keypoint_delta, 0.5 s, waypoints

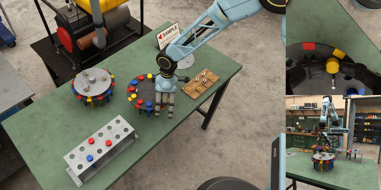R 103 897 645, 0 100 0, -8 0 -100, 21, tips 0 -25 158, 30 99 175, 0 20 160, -30 94 176. Base. Camera 1036, 0 80 59, 100 0 0

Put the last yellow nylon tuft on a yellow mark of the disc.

R478455479501499511500499491t500494500i500507496m500507499r500508496 B500500500
